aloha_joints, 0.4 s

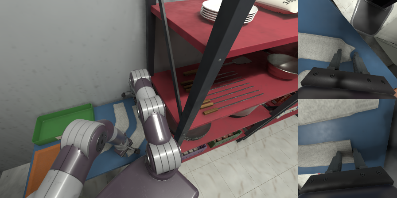R joints 29 66 8 67 -1 43 86, 490 -427 834, -6 3 -100, 91 -41 -7, 36. L joints -57 43 28 91 5 13 62, 275 -147 834, 2 -6 -100, -18 98 -7, 37. Torso joints 752. Base. Camera -2 -58 1625, 46 -46 -76, -71 -71 0
[-0.992, 0.759, 0.497, 1.594, 0.088, 0.228, 1.088, 0.40, 0.501, 1.159, 0.144, 1.162, -0.012, 0.743, 1.502, 0.39, 0.752, 0.000, 0.000, 0.000]

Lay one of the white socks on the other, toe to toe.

[-0.996, 0.781, 0.492, 1.565, 0.115, 0.227, 1.065, 0.16, 0.500, 1.157, 0.154, 1.175, -0.018, 0.731, 1.508, 0.16, 0.751, 0.000, 0.000, 0.000]
